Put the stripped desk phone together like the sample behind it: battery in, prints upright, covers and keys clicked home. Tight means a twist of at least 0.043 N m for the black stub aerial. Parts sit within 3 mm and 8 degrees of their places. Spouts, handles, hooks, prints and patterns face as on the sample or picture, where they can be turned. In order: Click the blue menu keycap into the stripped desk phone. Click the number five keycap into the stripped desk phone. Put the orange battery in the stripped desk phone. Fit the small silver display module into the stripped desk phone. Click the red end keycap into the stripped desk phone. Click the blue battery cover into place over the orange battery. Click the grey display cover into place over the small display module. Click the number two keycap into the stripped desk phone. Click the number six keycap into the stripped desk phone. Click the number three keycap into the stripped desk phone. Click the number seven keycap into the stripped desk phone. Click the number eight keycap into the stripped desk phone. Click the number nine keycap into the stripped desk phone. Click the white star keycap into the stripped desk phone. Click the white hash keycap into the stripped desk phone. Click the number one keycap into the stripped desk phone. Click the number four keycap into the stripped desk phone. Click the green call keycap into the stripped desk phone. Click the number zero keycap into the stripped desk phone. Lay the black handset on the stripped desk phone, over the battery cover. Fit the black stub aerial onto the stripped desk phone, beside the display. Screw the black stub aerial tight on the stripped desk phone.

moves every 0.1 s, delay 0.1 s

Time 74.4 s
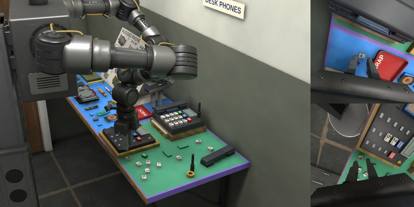C527 R476709565500600500542499591024e522612538 L503714662500600500420501439028e469607696

R500514498500515500500
R500507500500508500500
hold
hold
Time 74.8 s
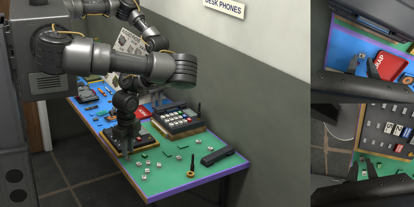C527 R476714565500600500559500581024e522618535 L503714662500600500420501439028e469607696

hold
R500506500500499500500
R499511500
R499513500499499500500
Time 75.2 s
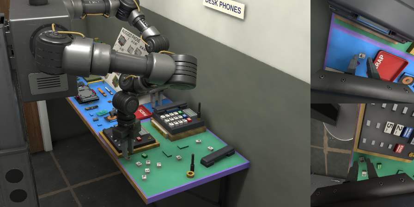C527 R476716565500600500559499581024e522619535 L503714662500600500420501439028e469607696

R500511500
R500507500
R500504500501500500476
hold
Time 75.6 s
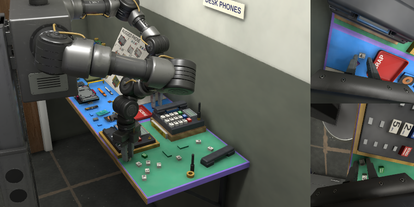C527 R475720565500600500558500581024e521623534 L503714662500600500420501439028e469607696

hold
hold
R500499500
R500494500
R500489500500501500500
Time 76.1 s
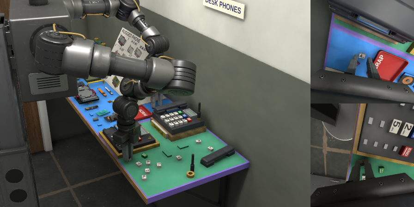C527 R476720565500600500558500581014e521623533 L503714662500600500420501439028e469607696

R499488500500509500500
R499490500499518500500
R500490500499530500500
R500489501500538500500
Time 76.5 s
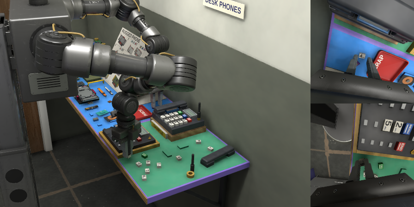C527 R475716565500600500568500574014e521620535 L503714662500600500420501439028e469607696

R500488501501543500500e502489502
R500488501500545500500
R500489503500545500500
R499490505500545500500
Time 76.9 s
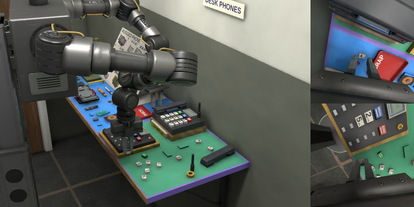C527 R476711565500600500597500526014e522616536 L503714662500600500420501439028e469607696

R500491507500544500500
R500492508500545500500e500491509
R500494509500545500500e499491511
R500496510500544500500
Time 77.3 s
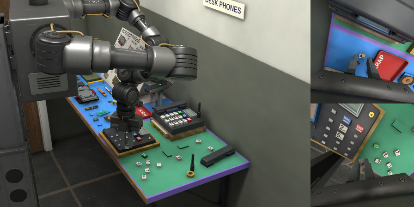C527 R475707568500600500593500463015e522613538 L503714662500600500420501439028e469607696

R501497512500544500500
R501497512500544500500
R500498512500544500500
R500499512500545500500
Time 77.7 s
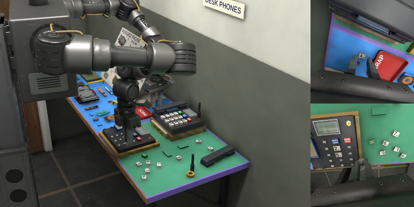C527 R476706572500600500554500416014e521611542 L503714662500600500420501439028e469607696

R500500512500545500500
R500500512500545500500e497500509
R500500511500545500500e497501508
R500501511500544500500e497501508
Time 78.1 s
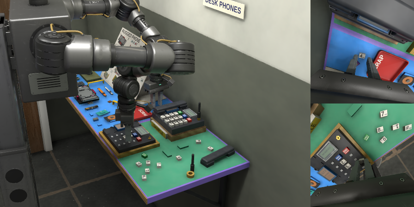C527 R476706577500600500494500400014e521612545 L503714662500600500420501439028e469607696

R500503511500545500500
R500504510500544499500
R500505506500540500500e497506504
R500506503501535500500e499496505
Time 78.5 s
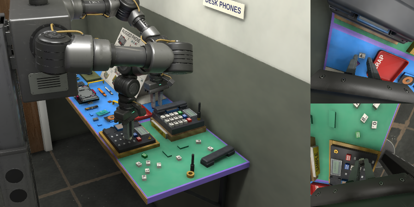C527 R476707581500600500437500422014e519613548 L503714662500600500420501439028e469607696

R500505501501524500500e499494505
R500503500500514500500
R500501500500507500500
hold
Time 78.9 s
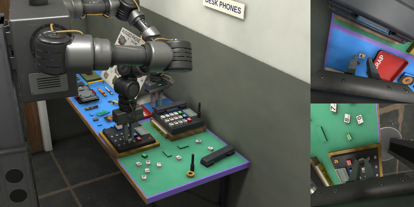C527 R476709582500600500413500450014e519612550 L503714662500600500420501439028e469607696

hold
hold
R500503500
R500507500
R500508500
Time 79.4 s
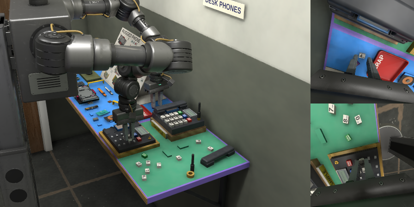C527 R476709582500600500412500452014e519613549 L503714662500600500420501439028e469607696

R500507500
R500506500
R500507500
R500507500
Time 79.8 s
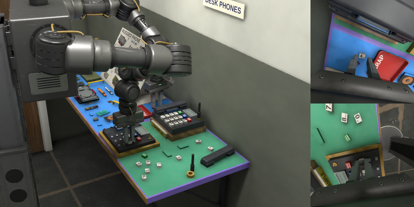C527 R476712582500600500412500452014e519615549 L503714662500600500420501439028e469607696

R500509500
R500510500
R500509500
R500505500
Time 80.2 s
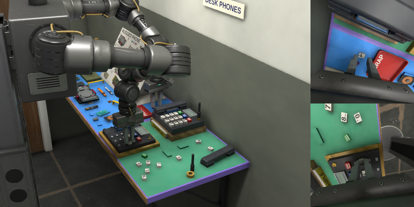C527 R476713582501600500412501452014e518616549 L503714662501600500420501439028e469607696

R500502500
R500501500
hold
hold
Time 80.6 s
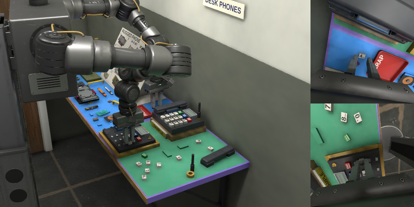C527 R476713582500600500412500452014e519616549 L503714662500600500420501439028e469607696

R500500500
hold
hold
hold
R500500500500500500510
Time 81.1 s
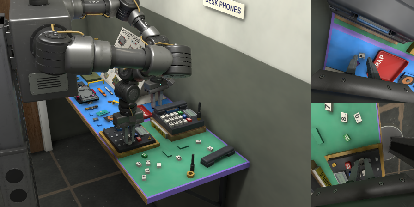C527 R476713582500600500412500452014e519616549 L503714662500600500420501439028e469607696

R500500500500500500506
hold
hold
hold
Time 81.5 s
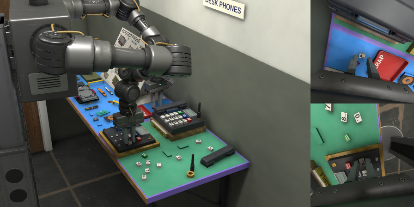C527 R476713582500600500412500452020e519616549 L503714662500600500420501439028e469607696

R500495500
R501489500
R509486499500502500500
R521487498499504500508
